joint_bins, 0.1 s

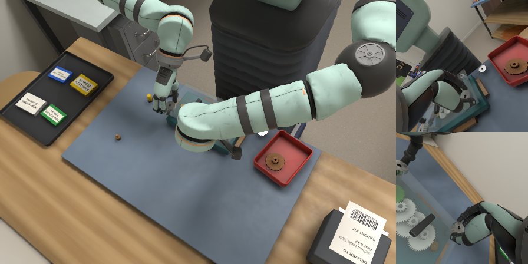R joints 65 43 -80 118 60 -99 123, 430 -78 917, -1 0 -100, 100 2 -1, 24, tips 12 20 105, 18 58 105, 3 57 105. L joints 75 30 -79 68 152 -116 -83, 430 90 918, 0 -1 -100, 99 15 0, 22, tips 19 -22 105, 19 -56 105, 3 -57 106. Torso joints 313. Base. Camera 734 285 1558, -37 -34 -86, -55 83 -10

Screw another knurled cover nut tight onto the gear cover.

133 138 123 126 126 172 73 99 128 127 128 128 128 128 128 129 128 127 132 130 132 126 136 134 88 127 130 128 128 126 128 128 127 128 127 128 128 128
